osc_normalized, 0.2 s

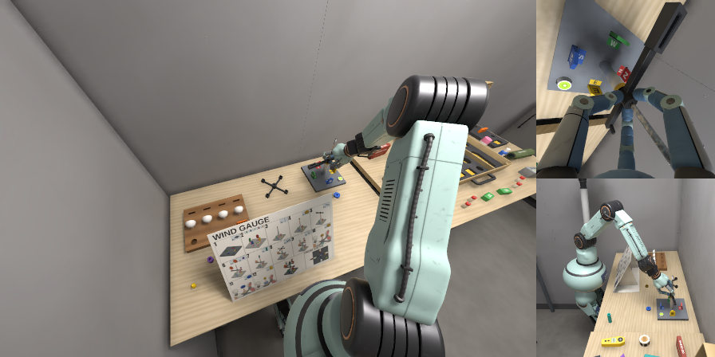R 562 -277 138, 53 6 -84, 84 5 53, 19, tips 0 -12 145, 16 11 147, -15 12 148. Base. Camera 43 190 771, 60 -17 -78, -27 -96 0

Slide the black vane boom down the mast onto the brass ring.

[0.000, 0.000, 0.000, -0.006, 0.001, -0.005, 0.95, 0.000, 0.000, 0.000, -0.004, 0.006, 0.005, 0.000, 0.000, 0.000, 0.000, 0.000, 0.000]
